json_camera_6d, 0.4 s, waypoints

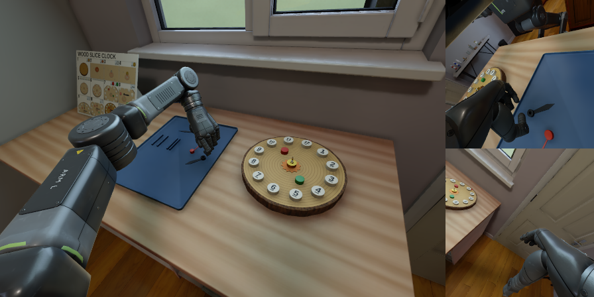R 440 105 -25, 10 75 65, 47 -61 64, 96, tips 15 -12 123, 21 106 124, 4 106 125, -13 107 122, -28 104 102. L -60 8 659, 11 76 64, -48 -53 70, 13, tips 17 -27 107, 17 -67 107, 6 -43 74, -10 -40 66, -21 -39 60. Base. Head 29 30. Camera 467, -10 -76 -65
{"right": {"position": [0.440, 0.105, -0.025], "rotation": [-0.877, -0.246, 0.414, 0.471, -0.610, 0.637], "gripper": 0.096, "thumb": [0.015, -0.012, 0.123], "index": [0.021, 0.106, 0.124], "middle": [0.004, 0.106, 0.125], "ring": [-0.013, 0.107, 0.122], "little": [-0.028, 0.104, 0.102]}, "left": {"position": [-0.060, 0.008, 0.659], "rotation": [-0.870, 0.386, -0.307, -0.481, -0.526, 0.701], "gripper": 0.013, "thumb": [0.017, -0.027, 0.107], "index": [0.017, -0.067, 0.107], "middle": [0.006, -0.043, 0.074], "ring": [-0.010, -0.040, 0.066], "little": [-0.021, -0.039, 0.060]}, "base": [0.000, 0.000, 0.000], "head": [0.501, 0.531]}

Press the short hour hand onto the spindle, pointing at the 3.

{"right": {"position": [0.440, 0.105, -0.025], "rotation": [-0.877, -0.246, 0.413, 0.471, -0.611, 0.636], "gripper": 0.096, "thumb": [0.015, -0.012, 0.123], "index": [0.021, 0.106, 0.124], "middle": [0.004, 0.106, 0.125], "ring": [-0.013, 0.107, 0.122], "little": [-0.028, 0.104, 0.102]}, "left": {"position": [-0.065, 0.022, 0.677], "rotation": [-0.885, 0.364, -0.290, -0.455, -0.546, 0.703], "gripper": 0.013, "thumb": [0.017, -0.027, 0.107], "index": [0.017, -0.067, 0.107], "middle": [0.006, -0.044, 0.074], "ring": [-0.009, -0.040, 0.066], "little": [-0.021, -0.039, 0.060]}, "base": [0.000, 0.000, 0.000], "head": [0.499, 0.531]}
